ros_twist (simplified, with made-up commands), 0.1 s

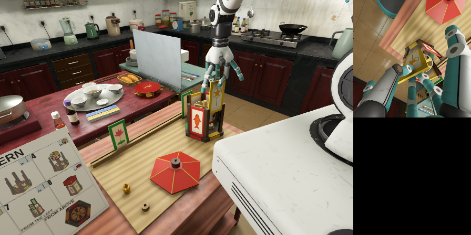R 583 -69 306, -2 -2 -100, 99 14 -2, 4, tips 0 -9 147, 99 -32 139, 7 9 147, -6 8 147, -99 -32 140. Base. Camera -47 360 642, 77 -29 -56, -38 -93 -3

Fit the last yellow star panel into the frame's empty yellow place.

twist: {linear: {x: -0.003, y: 0.001, z: -0.146}, angular: {x: 0.00, y: 0.00, z: 0.00}}
gripper: {position: 0.000}
thumb: {thumb_x: 0.000, thumb_y: 0.000, thumb_z: 0.000}
index: {index_x: 0.000, index_y: 0.000, index_z: 0.000}
middle: {middle_x: 0.000, middle_y: 0.000, middle_z: 0.000}
ring: {ring_x: 0.000, ring_y: 0.000, ring_z: 0.000}
little: {little_x: 0.000, little_y: 0.000, little_z: 0.000}
cmd_vel: {linear: {x: 0.000, y: 0.000}, angular: {z: 0.00}}
